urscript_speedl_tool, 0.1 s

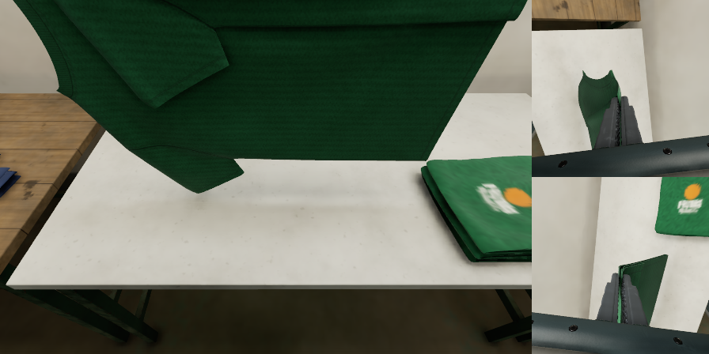R 321 35 404, 0 85 53, 0 53 -85, 7. L -302 35 405, 0 85 53, 0 -53 85, 4. Base. Head 0 48. Camera 559, 0 74 67, 100 0 0

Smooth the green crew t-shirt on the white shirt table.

speedl(in_tool([0.004, -0.049, 0.074, 0.00, 0.00, 0.00]), a=5) # right
rq_move(243) # right
speedl(in_tool([0.003, 0.053, 0.075, 0.00, 0.00, 0.00]), a=5) # left
rq_move(255) # left
set_base([0.000, 0.000, 0.00])
set_head([0.00, 0.00])
